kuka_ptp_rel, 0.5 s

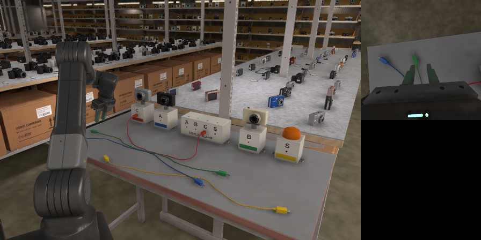R joints -70 52 52 21 60 -55, 296 666 77, -19 38 -91, 90 45 0, 30. Torso joints 403. Base. Camera 42 -687 570, 43 83 -35, 89 -46 0

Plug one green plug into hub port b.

PTP_REL {A1 -0.37, A2 0.51, A3 0.02, A4 1.85, A5 2.26, A6 -8.11}
